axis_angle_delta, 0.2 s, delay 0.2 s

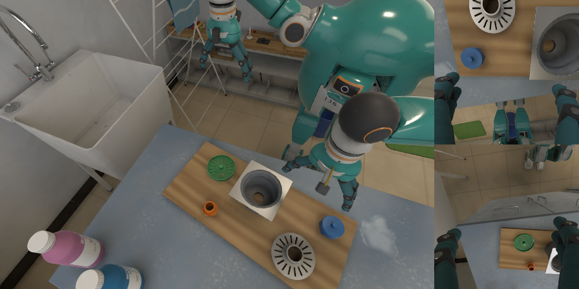R 352 -365 251, 0 0 -100, 0 100 0, 126, tips 0 -75 146, 12 74 147, -12 74 147. L 546 -34 157, 0 1 -100, -17 -98 -1, 126, tips 0 75 145, 12 -74 147, -12 -74 147. Base. Camera 818 -119 630, -48 -31 -82, -46 88 -7

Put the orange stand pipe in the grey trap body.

right position: 0.0 0.0 0.0
left position: 0.0 0.0 0.0
base: 2.6 -6.5 1.0
